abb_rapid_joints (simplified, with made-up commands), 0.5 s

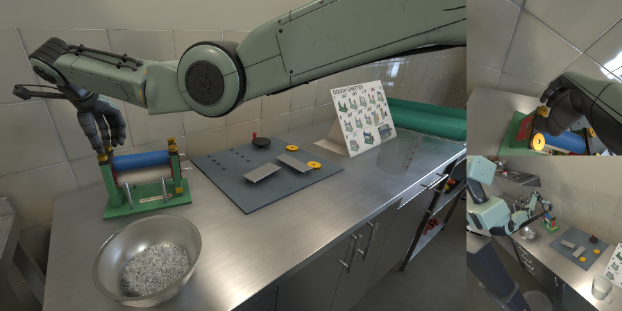R joints -17 62 37 -33 -82 62, 869 133 189, 0 0 -100, 69 -72 0, 39, tips 19 27 149, 27 84 150, 5 84 150, -16 83 146. Torso joints 750. Base. Camera 209 378 448, 55 -71 -45, -79 -61 -2
MoveAbsJ [-16.8,62.2,37.4,-32.7,-82.0,62.3], v10, fine, tool0;
g_MoveTo 38.7;
Set_thumb [18.8,26.6,148.6];
Set_index [27.5,84.5,149.8];
Set_middle [5.0,84.4,150.0];
Set_ring [-16.2,83.0,145.8];
Set_torso [750.3];
Set_base [0.0,0.0,0.0];

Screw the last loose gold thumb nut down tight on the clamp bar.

MoveAbsJ [-15.5,57.0,48.3,-28.0,-80.7,48.8], v100, fine, tool0;
g_MoveTo 40.0;
Set_thumb [19.2,26.0,148.5];
Set_index [27.2,86.0,149.8];
Set_middle [5.1,85.5,150.0];
Set_ring [-16.1,85.0,145.7];
Set_base [-0.1,0.0,0.0];
